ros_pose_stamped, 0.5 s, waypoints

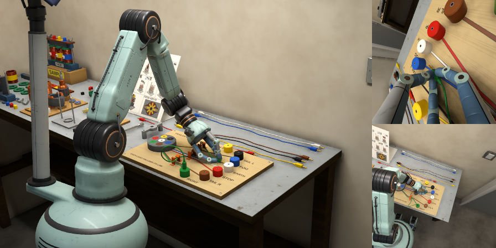R 338 -177 30, -8 -76 -65, 9 64 -76, 6, tips 0 -8 145, 13 3 146, -10 4 146. Base. Camera -943 -977 782, 75 54 -38, 57 -82 -5
pose: {position: {x: 0.3382, y: -0.1771, z: 0.0298}, orientation: {x: -0.056, y: -0.905, z: 0.420, w: 0.020}}
gripper: {position: 0.0056}
thumb: {thumb_x: 0.0000, thumb_y: -0.0083, thumb_z: 0.1451}
index: {index_x: 0.0128, index_y: 0.0033, index_z: 0.1462}
middle: {middle_x: -0.0103, middle_y: 0.0035, middle_z: 0.1464}
base: {forward: 0.0000, left: 0.0000, turn_left: 0.000}

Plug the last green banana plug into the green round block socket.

pose: {position: {x: 0.3376, y: -0.1781, z: 0.0353}, orientation: {x: -0.054, y: -0.905, z: 0.422, w: 0.020}}
gripper: {position: 0.0000}
thumb: {thumb_x: 0.0000, thumb_y: -0.0019, thumb_z: 0.1420}
index: {index_x: -0.0034, index_y: 0.0002, index_z: 0.1383}
middle: {middle_x: 0.0053, middle_y: -0.0016, middle_z: 0.1384}
